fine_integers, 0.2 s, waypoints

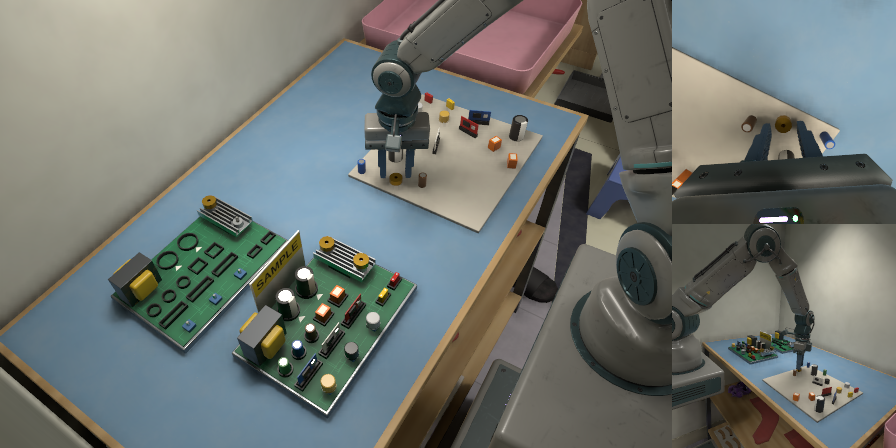R 516 -170 40, 0 -1 -100, 87 50 0, 36. Base. Camera 164 503 774, 39 -52 -76, -84 -54 -6
51590,-17043,4027,15742,27103,-67,3602,0,0,0

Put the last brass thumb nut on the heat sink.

51466,-16988,3117,15761,27099,-69,3602,17,0,0
